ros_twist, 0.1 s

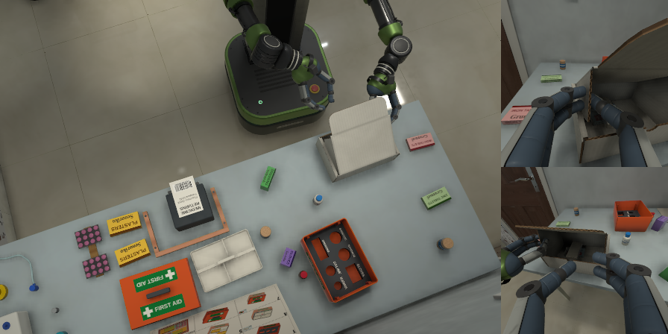R 499 -43 971, 82 35 -45, 38 -92 -2, 23, tips 0 -21 145, 12 20 146, -12 20 146. L 587 142 908, 98 -14 -17, -14 -99 -1, 0, tips 0 11 145, 12 -5 145, -12 -6 145. Base. Camera 978 -407 2238, -26 7 -96, 26 97 0

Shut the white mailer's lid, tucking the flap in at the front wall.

right_twist: {linear: {x: 0.034, y: 0.146, z: 0.096}, angular: {x: 0.17, y: 0.70, z: -0.09}}
right_gripper: {position: 0.024}
right_thumb: {thumb_x: 0.000, thumb_y: 0.000, thumb_z: 0.000}
right_index: {index_x: 0.000, index_y: 0.000, index_z: 0.000}
right_middle: {middle_x: 0.000, middle_y: 0.000, middle_z: 0.000}
left_twist: {linear: {x: 0.000, y: 0.000, z: 0.000}, angular: {x: 0.00, y: 0.00, z: 0.00}}
left_gripper: {position: 0.000}
left_thumb: {thumb_x: 0.000, thumb_y: 0.000, thumb_z: 0.000}
left_index: {index_x: 0.000, index_y: 0.000, index_z: 0.000}
left_middle: {middle_x: 0.000, middle_y: 0.000, middle_z: 0.000}
cmd_vel: {linear: {x: 0.000, y: 0.000}, angular: {z: 0.00}}
